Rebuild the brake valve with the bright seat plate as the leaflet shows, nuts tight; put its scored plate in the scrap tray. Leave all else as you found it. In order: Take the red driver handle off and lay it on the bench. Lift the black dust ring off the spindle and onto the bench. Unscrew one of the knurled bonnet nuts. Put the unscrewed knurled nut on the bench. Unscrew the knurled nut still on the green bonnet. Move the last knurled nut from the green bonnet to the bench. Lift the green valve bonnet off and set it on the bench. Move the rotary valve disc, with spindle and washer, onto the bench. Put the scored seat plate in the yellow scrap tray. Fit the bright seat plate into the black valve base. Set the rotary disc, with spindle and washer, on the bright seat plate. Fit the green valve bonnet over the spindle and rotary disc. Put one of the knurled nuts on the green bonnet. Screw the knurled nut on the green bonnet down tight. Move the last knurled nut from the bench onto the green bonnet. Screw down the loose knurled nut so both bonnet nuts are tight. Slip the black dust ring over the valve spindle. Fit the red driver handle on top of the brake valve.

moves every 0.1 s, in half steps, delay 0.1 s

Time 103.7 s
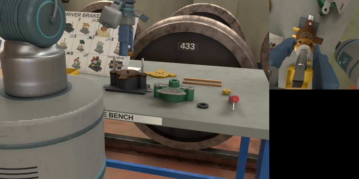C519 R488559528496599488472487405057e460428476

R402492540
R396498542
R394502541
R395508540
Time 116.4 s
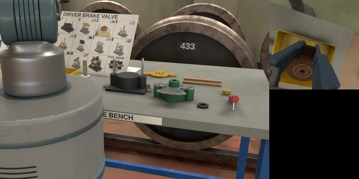C519 R396579539492596472404500529027e418444499

R511498509
R519504519
R522514525
R516520518504500499500
R509534510
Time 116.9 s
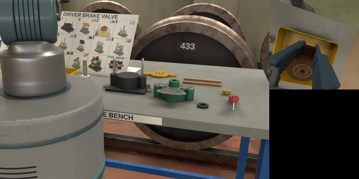C519 R398582543492595471404500529027e419446502

R504544501
R502542499
R502530499
R502520499
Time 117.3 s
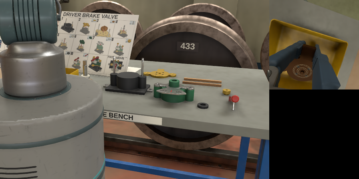C519 R399591544492596472404500529027e418452507

R503516497
R502506499
hold
hold
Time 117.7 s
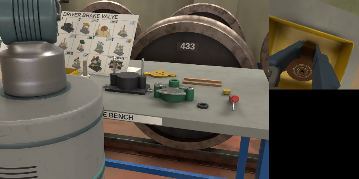C519 R399594544491596472404500529027e418454509

R502494499
hold
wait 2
R501492498
hold
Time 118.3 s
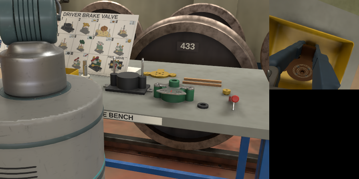C519 R399594544492596472404500529027e418454509

hold
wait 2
R502498499500500500514
hold
hold
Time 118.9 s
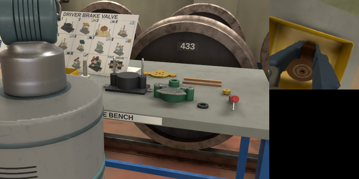C519 R399594544491596472404500529030e418454509

hold
R501490498
R500476500
R500448500
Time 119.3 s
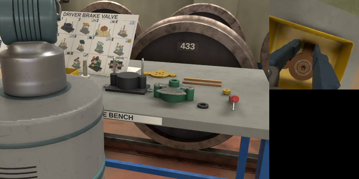C519 R399594544492596472404500529042e418454509

R499418498
R505402496
R511404496
R530424495501492502540
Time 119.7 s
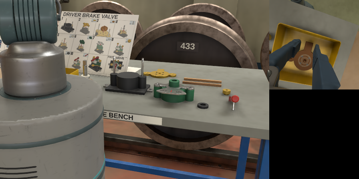C519 R399580544492596473404500529042e419446502

R555448489502476501540
R583466484505460503540
R603472482507452503540
R614474481507448503520
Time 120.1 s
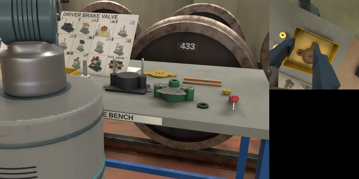C519 R409568543494596474401498515071e425438494

R619474480504448504500
R619474481504448504500
R619474482506448503500
R617474486505446503500
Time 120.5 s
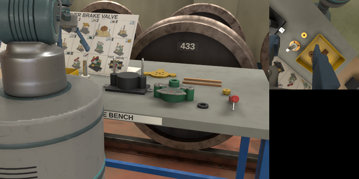C519 R432563539499597477402494479090e435432488

R617472492505446504500
R617472499502446505500
R620472505502444505500
R618474513501444506500
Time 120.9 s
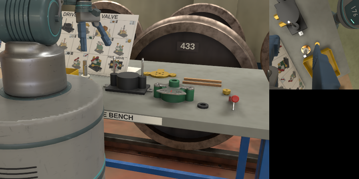C519 R455558538503598481417492444090e444429482

R616474519501444506500
R612474529500446506500
R611472535500446506500
R609472541499446506500
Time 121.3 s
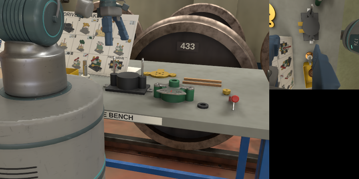C519 R478553542504599483446488417090e453430482

R606474546498446505500
R601476551498446505500
R599480555497444505500
R598488557497440507500
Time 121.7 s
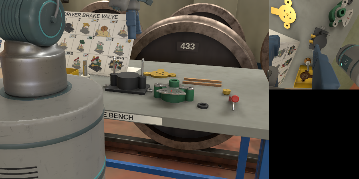C519 R500548551504599484481485403090e463436487

R596502556495432507500
R589520552494436506500
R580540548496450502500
R565560540498468500500
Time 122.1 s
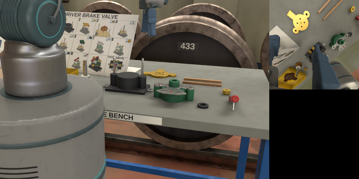C519 R520548563505598482526481405090e474449497

R549578531
R533590520
R519596513
R508596507
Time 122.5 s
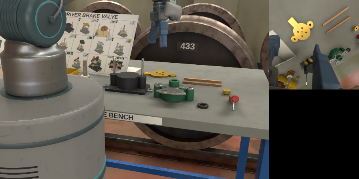C519 R531563570507598481540480410090e481464505

R501594503
R500582500
R499564497
R499540497
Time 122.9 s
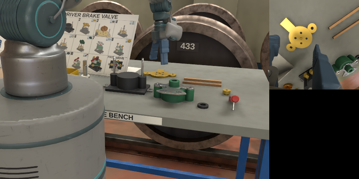C519 R533582571507598482539480410090e484475510

R497516497
hold
hold
hold
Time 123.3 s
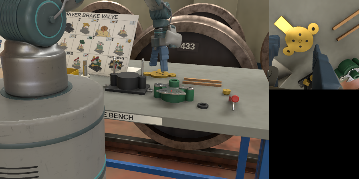C519 R533588571508598482539480410090e485477511

hold
hold
R496496499
R494496498
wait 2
R497498497
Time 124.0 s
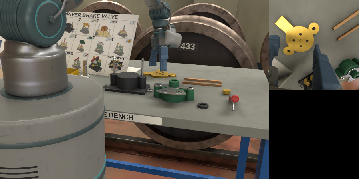C519 R532588571508598482539481410090e485477511

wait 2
R497508497
R498522495
R498532495502502501500
R499530496502502501500
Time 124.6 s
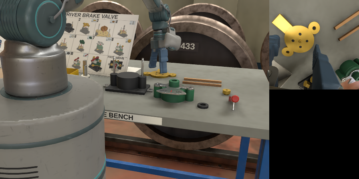C519 R532591570508598482539481410090e485478511

R499524497
R499520497
R498510499
R499502497500500500460
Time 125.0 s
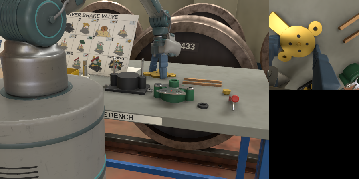C519 R532596570507598483538481410090e486482512

R499500497500500500490
R499500497500500500460
R499500496498500499460
R498500493498500499490
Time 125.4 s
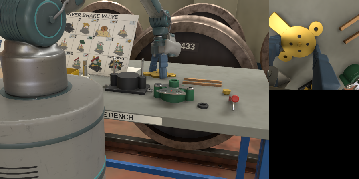C519 R532596571507598484539482409087e486482512

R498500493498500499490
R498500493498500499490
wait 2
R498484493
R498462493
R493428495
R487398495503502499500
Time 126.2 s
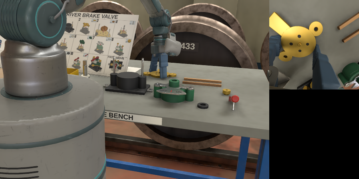C519 R532595570507598482539480410087e486481511

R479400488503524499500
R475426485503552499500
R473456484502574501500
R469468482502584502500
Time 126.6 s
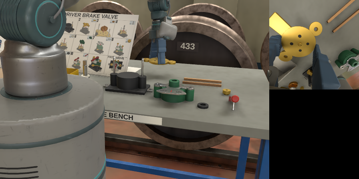C519 R529578568505598481523480405086e483469508

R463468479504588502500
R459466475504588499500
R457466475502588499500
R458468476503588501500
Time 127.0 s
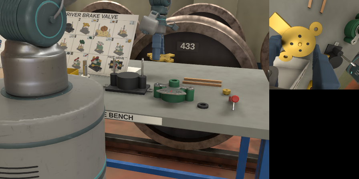C519 R523574565495598481471480406086e482463504

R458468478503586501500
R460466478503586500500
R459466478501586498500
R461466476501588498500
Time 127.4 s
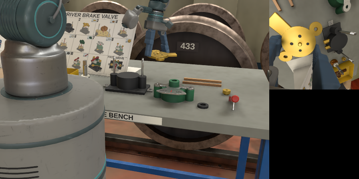C519 R514568560483598489418480447086e481454498

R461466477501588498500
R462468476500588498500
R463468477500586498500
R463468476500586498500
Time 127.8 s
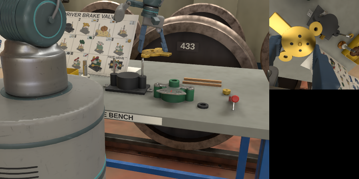C519 R506563555480598501402480506086e476444490

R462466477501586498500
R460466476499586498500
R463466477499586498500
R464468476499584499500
